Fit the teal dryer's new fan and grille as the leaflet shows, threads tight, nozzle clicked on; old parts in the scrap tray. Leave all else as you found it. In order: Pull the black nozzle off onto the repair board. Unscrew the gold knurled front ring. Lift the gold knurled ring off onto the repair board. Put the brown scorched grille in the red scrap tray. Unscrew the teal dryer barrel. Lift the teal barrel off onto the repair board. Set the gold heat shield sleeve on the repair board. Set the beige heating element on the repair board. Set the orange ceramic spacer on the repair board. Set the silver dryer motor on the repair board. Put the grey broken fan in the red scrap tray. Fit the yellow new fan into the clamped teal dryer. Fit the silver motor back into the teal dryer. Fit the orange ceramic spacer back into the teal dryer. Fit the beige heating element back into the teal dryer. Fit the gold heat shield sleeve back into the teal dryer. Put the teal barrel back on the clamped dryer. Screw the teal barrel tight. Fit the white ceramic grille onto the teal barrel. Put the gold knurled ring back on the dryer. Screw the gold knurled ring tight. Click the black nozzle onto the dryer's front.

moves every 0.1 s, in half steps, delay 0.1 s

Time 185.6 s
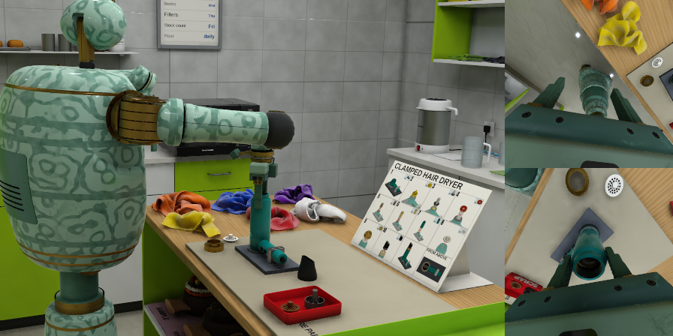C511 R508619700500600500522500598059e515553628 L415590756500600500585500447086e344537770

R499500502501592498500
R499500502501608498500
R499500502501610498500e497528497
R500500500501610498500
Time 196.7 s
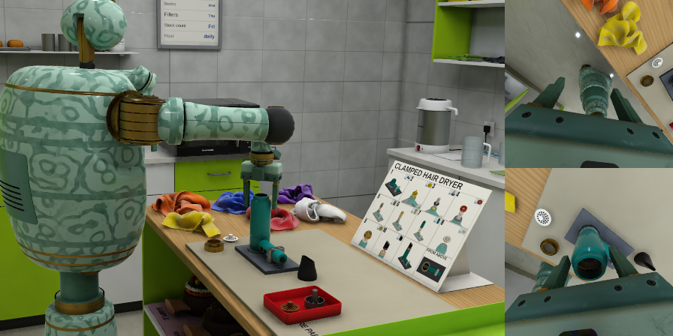C511 R508620700500600500598500480071e514550629 L415590756500600500585500447086e344537770

R498498499499394502500
R498500499499394502500
R501500498500394500500
R500498500500394500500
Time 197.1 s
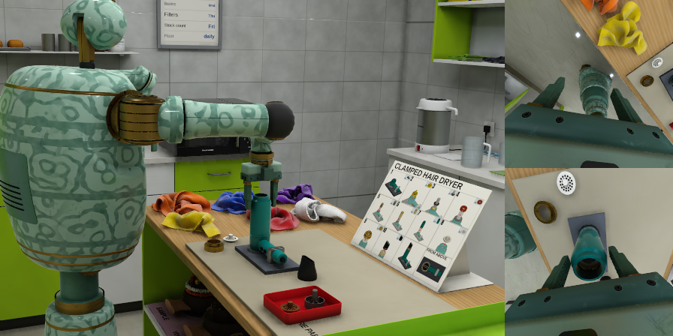C511 R508620700500600500583500556071e514547630 L415590756500600500585500447086e344537770

R500498500499394502500
R500498500499394502500
R498500499499394502500
R498498499500394500500
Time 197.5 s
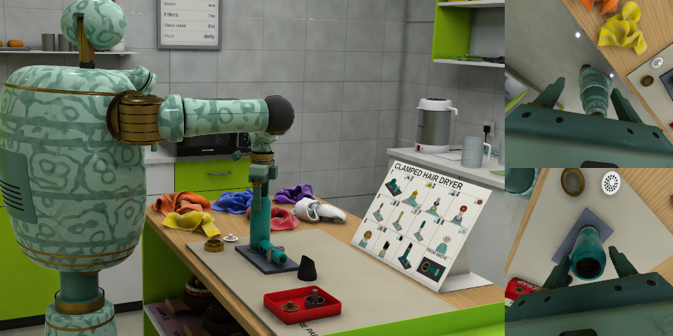C511 R508620700500600500518500598071e514544630 L415590756500600500585500447086e344537770

R501500498500394500500
R500498500499402502481
R500498500499444502500
R498500499500488500500
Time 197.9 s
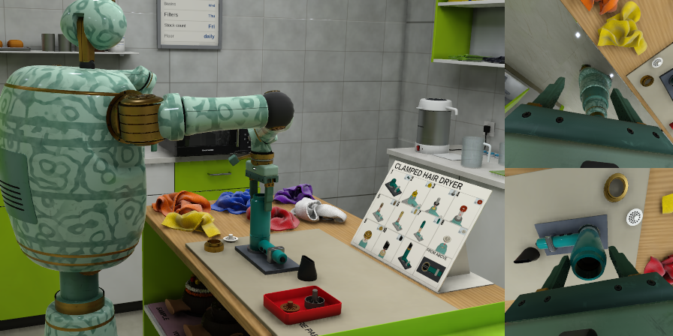C511 R508620700500600500444500583060e514541631 L415590756500600500585500447086e344537770

R498500499500520500500
R498500499500542500500
R498500499500574500494
R497500501501598498500
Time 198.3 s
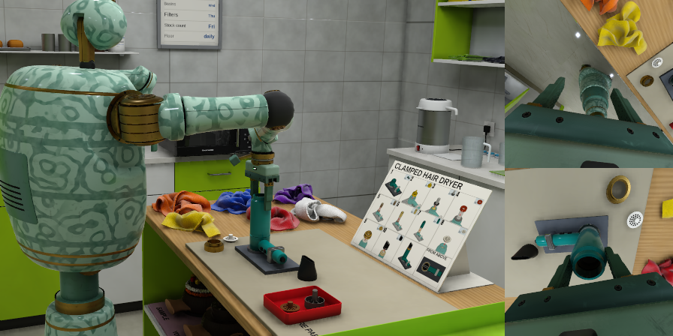C511 R508620700500600500451500587058e514542631 L415590756500600500585500447086e344537770

R497500501501610498500
R497500501501612498500
R497500501501612498500
R497500501501612498500
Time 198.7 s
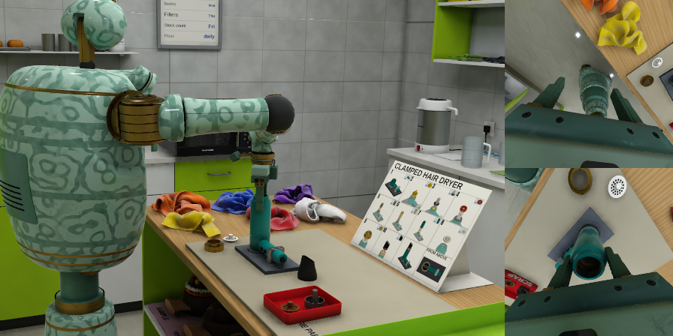C511 R508620700500600500525500597058e514544630 L415590756500600500585500447086e344537770

R497500501501612498500
R497500501501612498500
R499500502501612498500
R499500502499612497500
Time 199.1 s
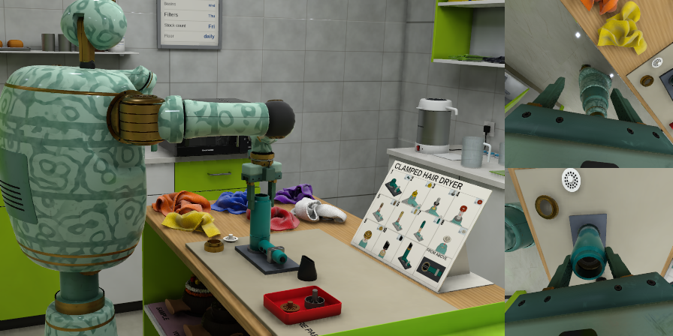C511 R508620700500600500589500546058e515547629 L415590756500600500585500447086e344537770

R499500502499612497500e499524496
R499500502501612498500
R499500502501612498500
R499500502499612496500
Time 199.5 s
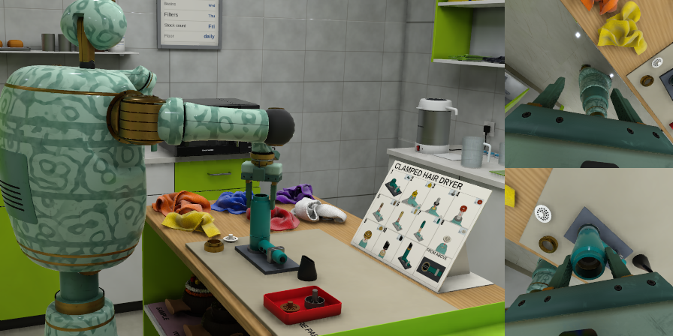C511 R508620700499600500594501466058e515552628 L415590756500600500585500447086e344537770

R499500502499612496500
R499500502499612496500
R499500502499612496500
R499500502497614497500
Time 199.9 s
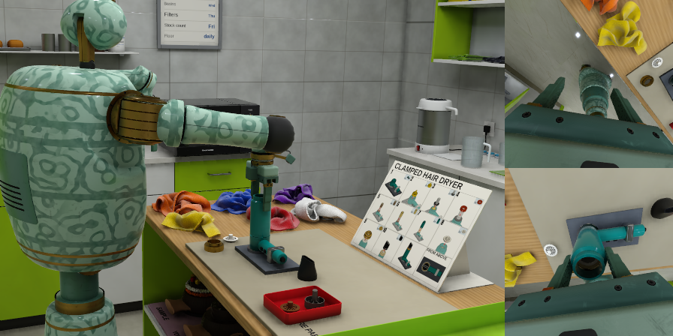C511 R508621700499600500538501408058e514556627 L415590756500600500585500447086e344537770

R499500502497612497500
R499500502497612497500
R499500502496612499500
R499500502498612499500
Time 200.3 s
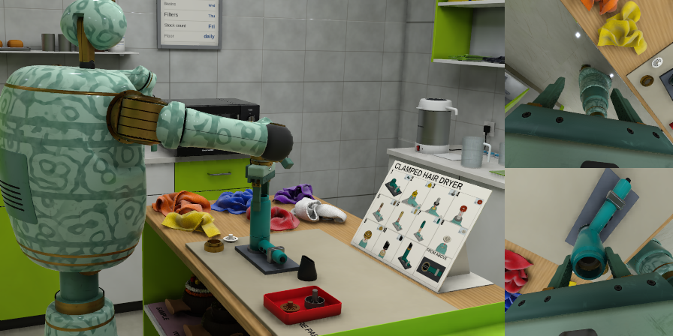C511 R508621700499600501456500410058e514561627 L415590756500600500585500447086e344537770

R499500502498612499500
R499500502498612499500
R497500501498612499500
R497500501500606500500
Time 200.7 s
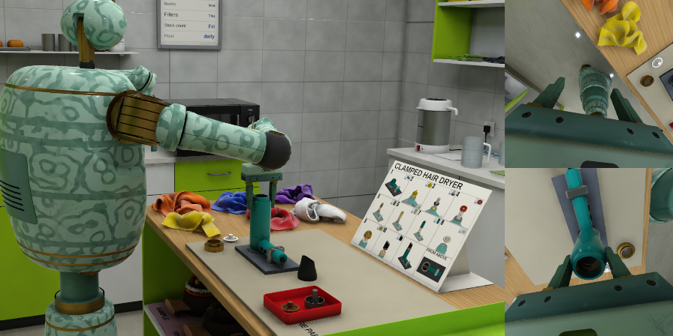C511 R508621700500600501404500471058e513566627 L415590756500600500585500447086e344537770

R497500501500566500500
R497500501500524500500
hold
hold
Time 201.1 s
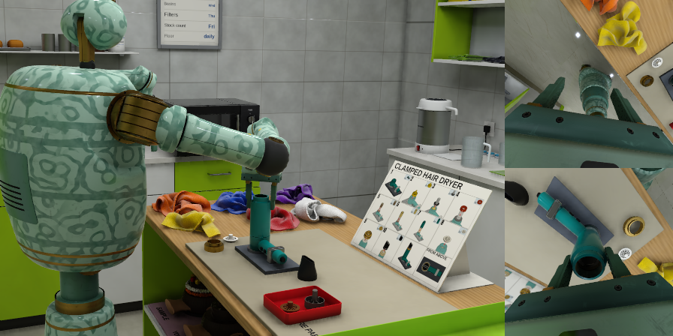C511 R508621700499600500402499521058e512569627 L415590756500600500585500447086e344537770

R500500500
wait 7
R500500500500500500514
R498500499500496500500
R497500501500486500500
R497500501500452500500
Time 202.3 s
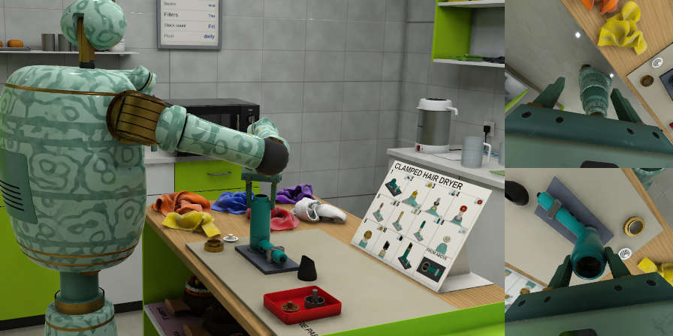C511 R508621700499600500402499519058e512569627 L415590756500600500585500447086e344537770

R497500501500416500500
R498500499500398500500
R501498498499396502500
R501498498499396502500
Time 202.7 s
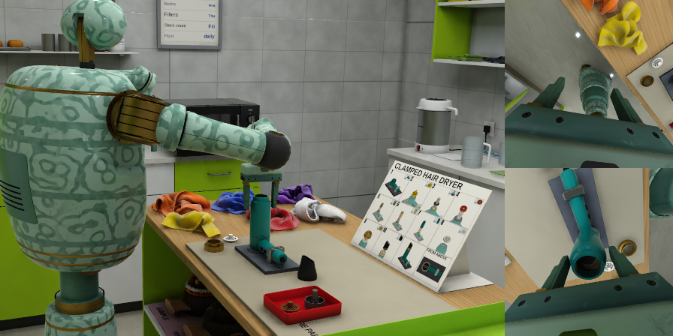C511 R508621700500600500409500458072e513565627 L415590756500600500585500447086e344537770

R500498500500396500500
R500498500500396500500
R498498499499396502500
R499500497499398502500
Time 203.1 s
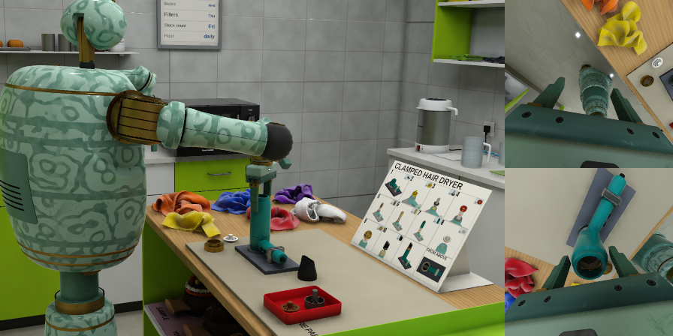C511 R508621700500600499465499406072e514560628 L415590756500600500585500447086e344537770

R501500498500396500500
R500498500500396500500
R500498500499396502500
R500498500499396502500
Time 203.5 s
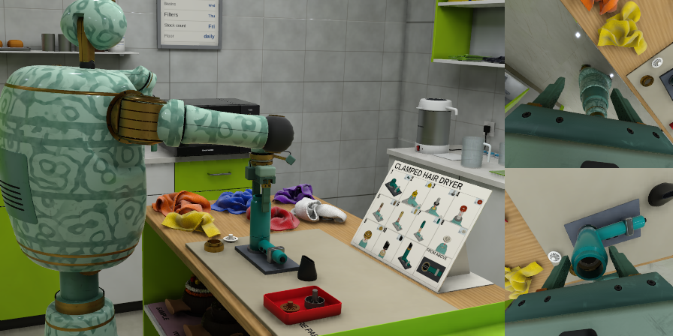C511 R508621700500600499541499409072e514555628 L415590756500600500585500447086e344537770

R501498498501396503500
R498498499502396501500
R498500499500398500500
R500500500500396500500
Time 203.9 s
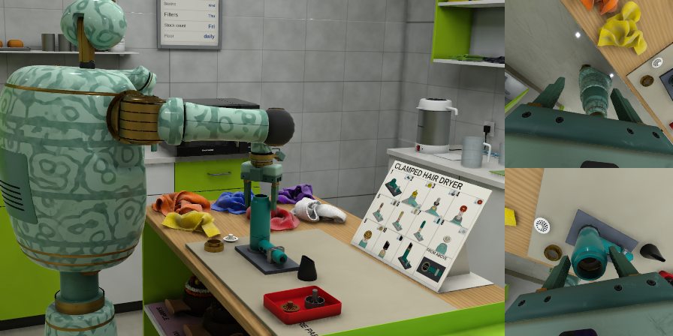C511 R508621700500600500593499464072e514551629 L415590756500600500585500447086e344537770

R501498498499396502500
R501498498499396502500
R500500500499396502500
R500498500500396500500
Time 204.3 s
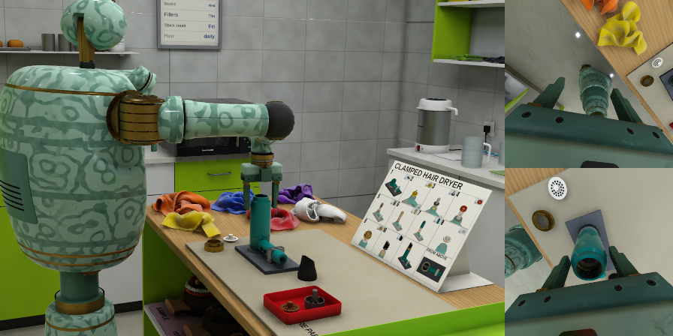C511 R508621700500600500592500540072e514548630 L415590756500600500585500447086e344537770

R498498499500396500500
R498498499499398502500
R500500500499406502481
R500500500500444500500
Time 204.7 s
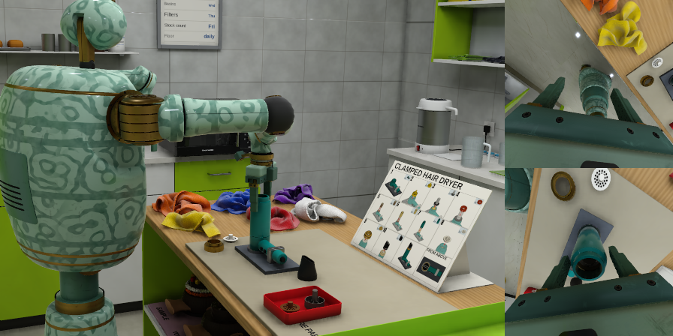C511 R508621700500600500538500593072e514544630 L415590756500600500585500447086e344537770

R500500500500488500500
R500500500500520500500
R500500500500542500500
R500500500501570498492
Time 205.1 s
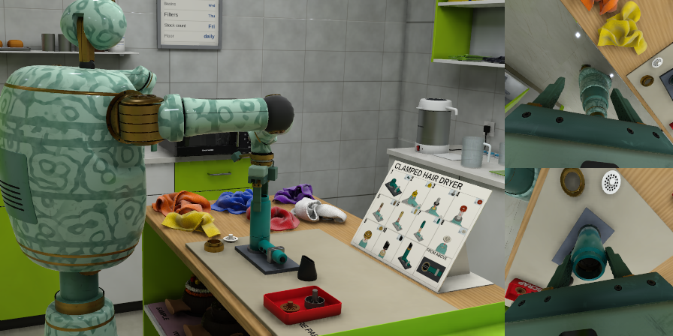C511 R508621700500600500533500594059e514544631 L415590756500600500585500447086e344537770

R500500500501596498500
R500500500501606498500
R500500500501608498500
R500500500501610498500
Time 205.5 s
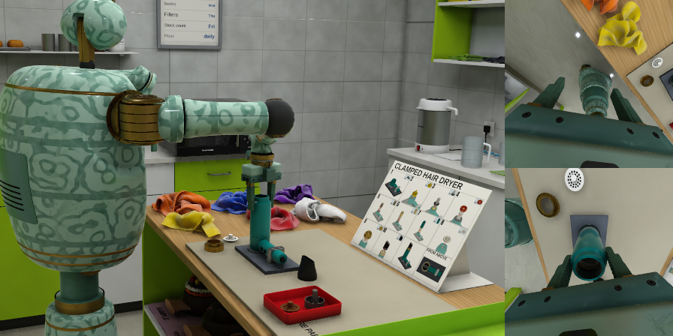C511 R508621700500600500586500551059e514546630 L415590756500600500585500447086e344537770

R500500500501610496500
R500500500499608496500e500522494
R500500500499608496500
R498500499499610496500
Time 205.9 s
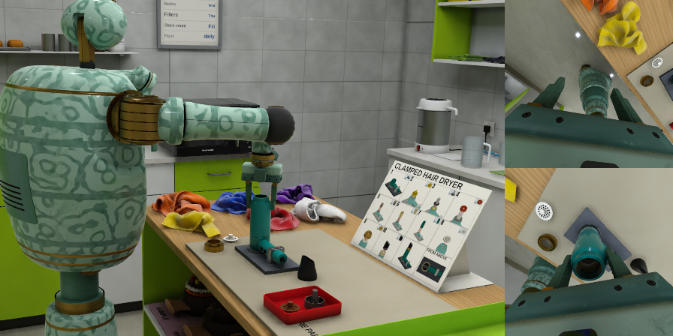C511 R508621700499600500596501472059e514550629 L415590756500600500585500447086e344537770

R498500499499608496500
R498500499497608497500
R498500499497608497500
R498500499497608497500
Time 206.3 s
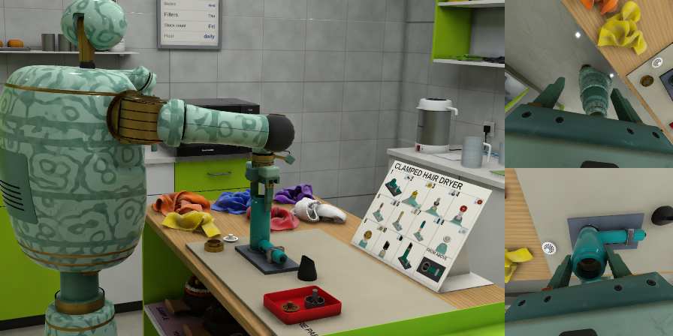C511 R508621700499600501545501411059e514555628 L415590756500600500585500447086e344537770

R497500501497606497500
R497500501496586499500
R497500501496566499500
R497500501496556499500
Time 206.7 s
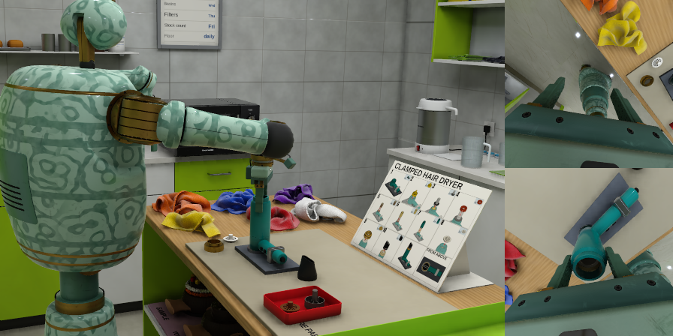C511 R508621700499600501477501403059e514559627 L415590756500600500585500447086e344537770

R497500501498554499500
R497500501498556499500
R497500501498556499500
R497500503497556501500
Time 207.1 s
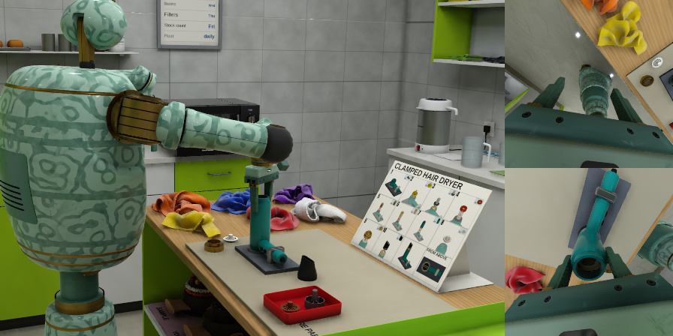C511 R508621700500600501440501420059e514561627 L415590756500600500585500447086e344537770

R497500501498556499500
R501500498501482498500
hold
R501500498500480500504
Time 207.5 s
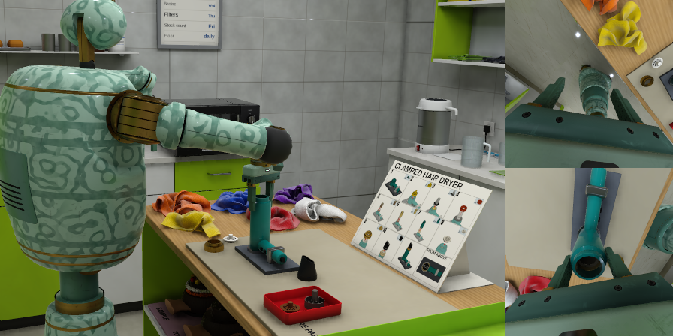C511 R508621700500600500434500425058e513562627 L415590756500600500585500447086e344537770

R501500498500498500500
hold
R501500498500508500500
R501500498500526500500
R501500498500538500500
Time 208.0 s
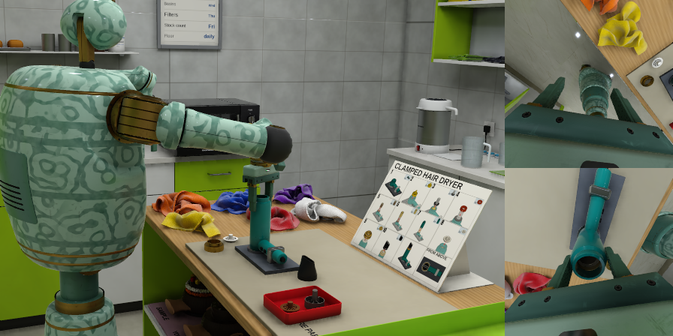C511 R508621700500600500433500425058e514562627 L415590756500600500585500447086e344537770

R501500498500538500500
R501500498500532500500
R501500498500524500500
R500500500500518500500
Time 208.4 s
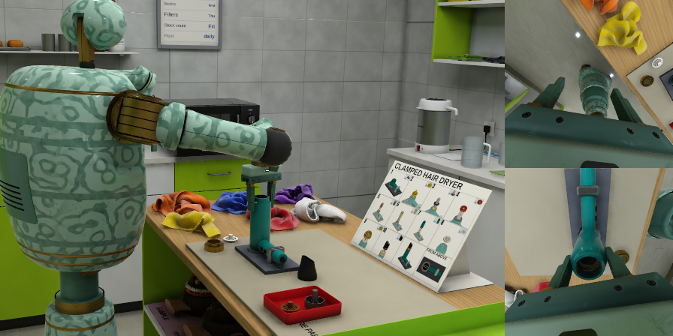C511 R508621700500600500417500444058e513563627 L415590756500600500585500447086e344537770

hold
hold
hold
hold
R500498500500508500515
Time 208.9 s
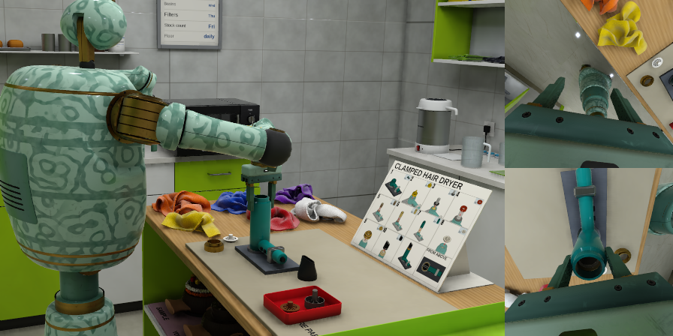C511 R508621700500600500415500447058e513563627 L415590756500600500585500447086e344537770

R500496500
hold
hold
R498498499
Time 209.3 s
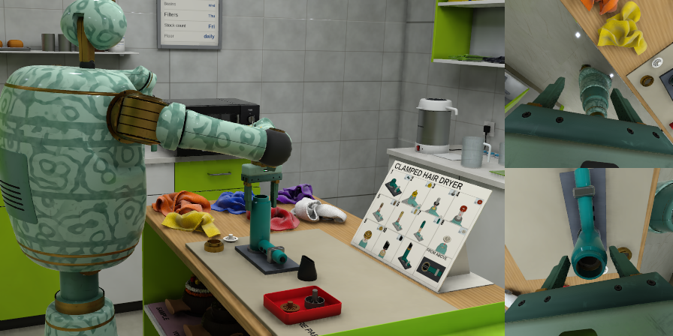C511 R508621700500600500414500450073e513563627 L415590756500600500585500447086e344537770

hold
hold
hold
R500470500
R500442500
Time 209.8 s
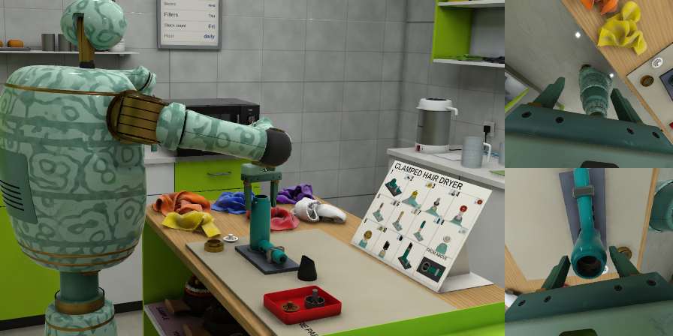C511 R508620700500600500413500450073e513563627 L415590756500600500585500447086e344537770

R498438499
R499456497500494500500
R501476498500460500500
R500492500499424502500
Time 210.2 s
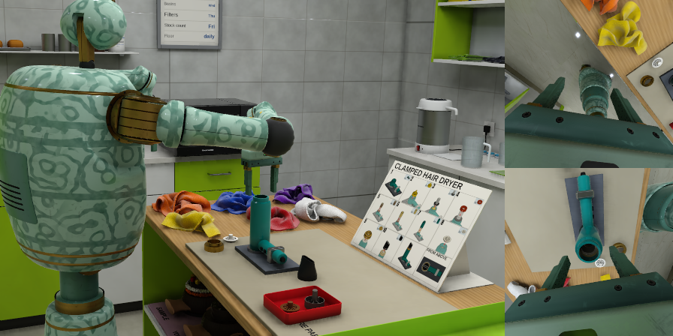C511 R508609700500600501416500445073e514557627 L415590756500600500585500447086e344537770

R500498500499408502500
R500500500500404500500
R499500497500406500500
R499500497500404500500
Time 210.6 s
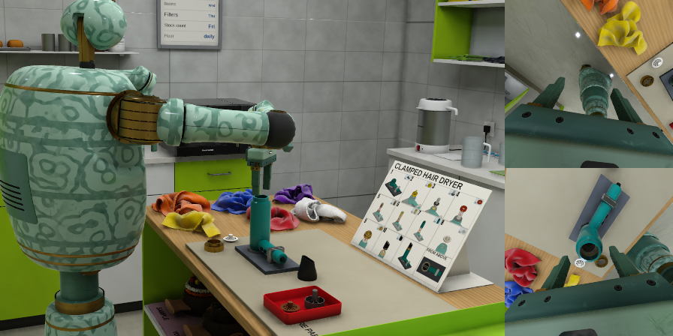C511 R508609700500600500470500405073e515552627 L415590756500600500585500447086e344537770

R501500498499404502500
R500498500499404502500
R500498500500404500500
R498498499502406501500
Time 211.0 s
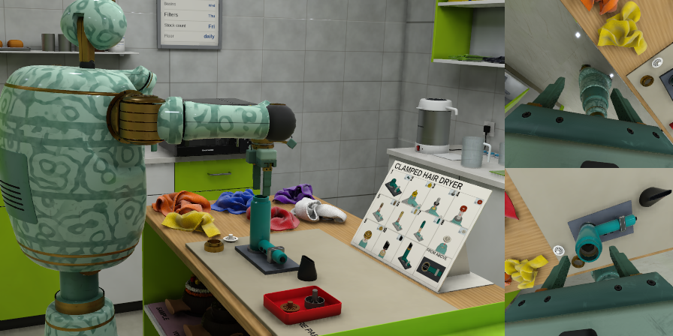C511 R508609700499600500540500408073e515548627 L415590756500600500585500447086e344537770

R498500499499404502500
R501498498499412502500
R500498500500444500500
R500498500500480500500
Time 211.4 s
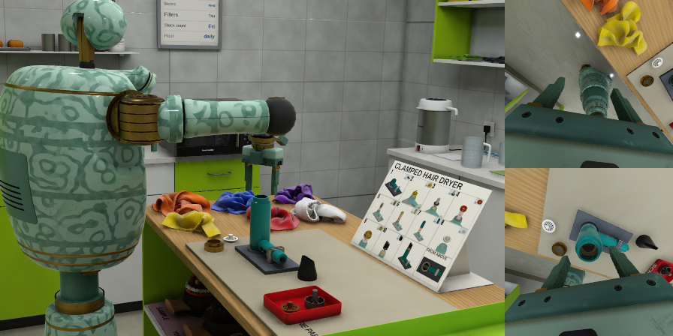C511 R508609700499600500588500452073e515545628 L415590756500600500585500447086e344537770

R498500499
hold
hold
hold
R489482513500490500493
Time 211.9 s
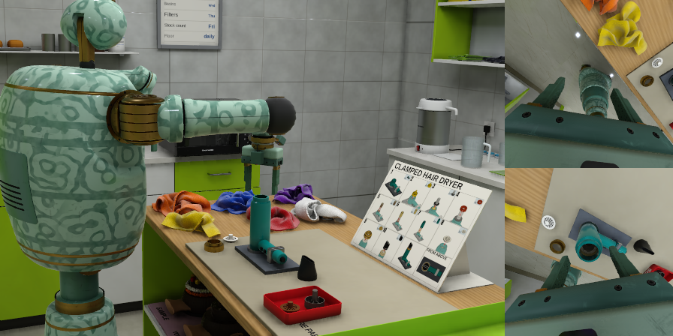C511 R508609700499600499590500456073e515544628 L415590756500600500585500447086e344537770

R475470531500478500483
R458484555500470500500
R446506570502464501490
R443530574502462501500
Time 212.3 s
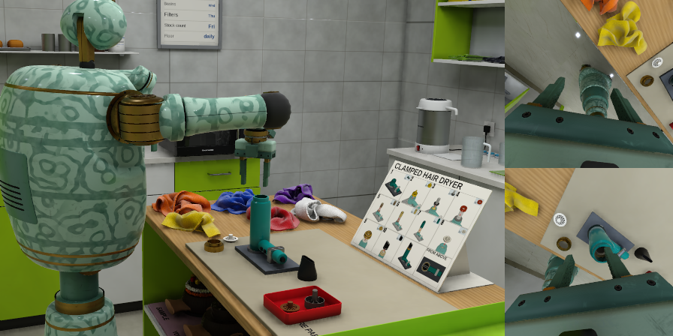C511 R502606709499600499596500472046e512542635 L415590756500600500585500447086e344537770

R447548569501460498490
R454566560501460498500
R459576552502462501500
R467586542502460501500
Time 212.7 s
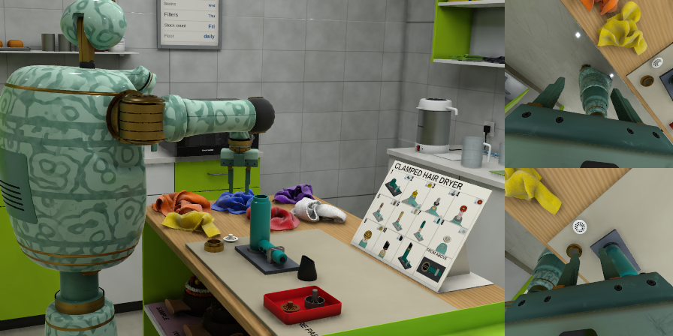C511 R490617723500600499600500501036e504547651 L415590756500600500585500447086e344537770

R475592531503460499500
R484592522503464499500
R491586514503466499497
R496564507502476501500
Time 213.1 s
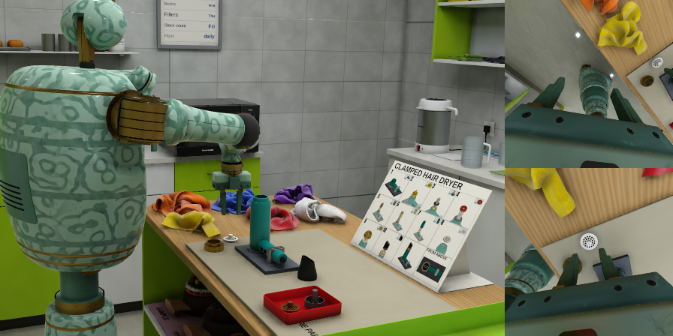C511 R485636729500600500596500529036e495559659 L415590756500600500585500447086e344537770

R498540499502486501500
R501518498501492498500
R501510498
R500504500500498500500
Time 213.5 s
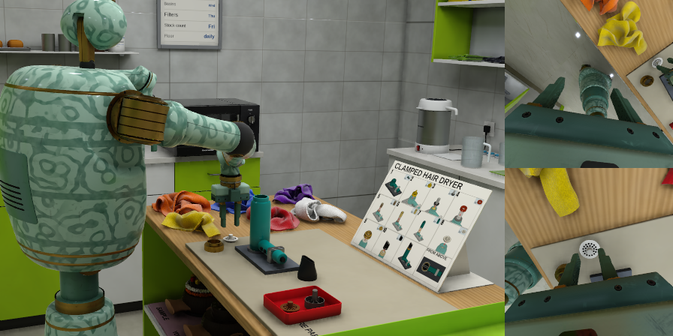C511 R485644730500600500592500539033e491564661 L415590756500600500585500447086e344537770

hold
hold
R502506494
R503516491
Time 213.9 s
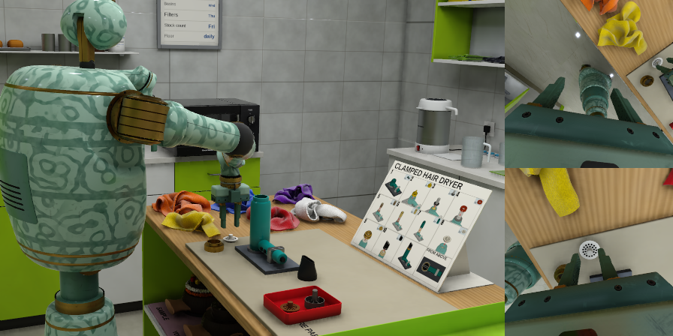C511 R485645730500600500592500540033e491565661 L415590756500600500585500447086e344537770

R503532492
R501542496
R499532497
hold
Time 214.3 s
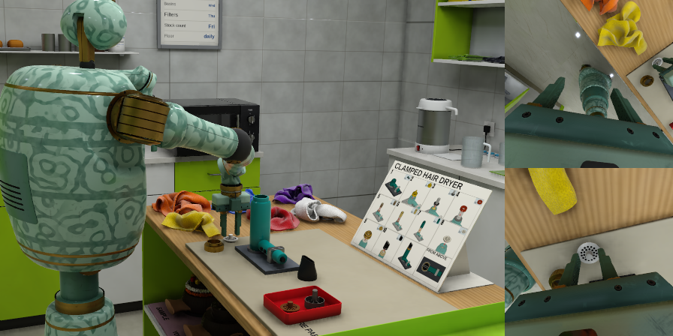C511 R485652729500600500592500539033e489569661 L415590756500600500585500447086e344537770

hold
hold
hold
R500498500500500500474
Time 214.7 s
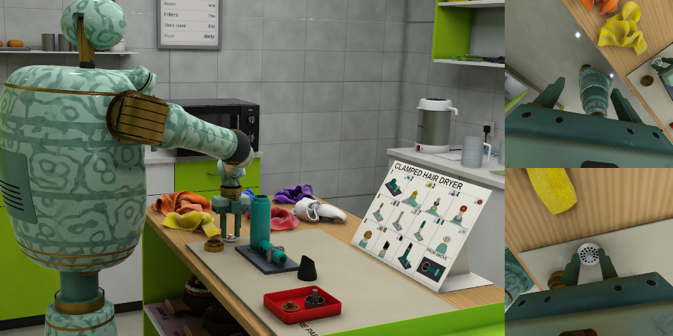C511 R485652728500600500592500540033e489570661 L415590756500600500585500447086e344537770

hold
hold
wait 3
R500486500
R500466500
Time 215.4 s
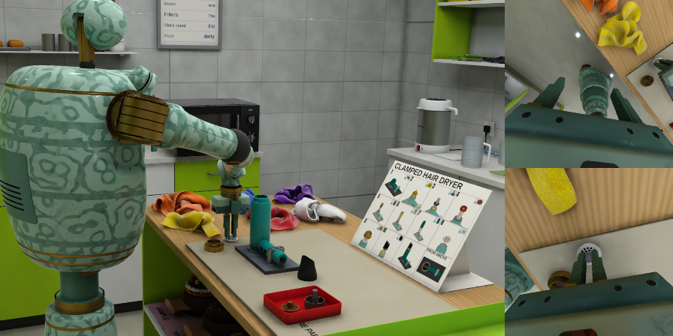C511 R485652728500600500592500540011e489570661 L415590756500600500585500447086e344537770

R501436496
R502410494
R508398488e537442477
R513396481
